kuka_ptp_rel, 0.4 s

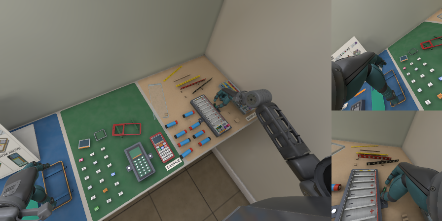R joints -28 20 24 112 37 -54 18, 385 -441 846, 11 32 -94, 89 -46 -5, 17, tips 15 25 124, 15 69 126, 7 44 74, -10 40 66. L joints -31 46 9 142 26 -71 32, 368 312 980, 0 1 -100, -100 0 0, 96, tips 15 12 123, 21 -106 124, 4 -106 125, -13 -107 122. Torso joints 453. Base. Camera 184 50 1499, 39 -30 -87, -51 -86 7

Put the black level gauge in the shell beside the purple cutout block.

R: PTP_REL {A1 1.38, A2 -0.50, A3 -1.64, A4 -1.07, A5 -4.64, A6 0.57, A7 0.58}
R: GRIP(16.7)
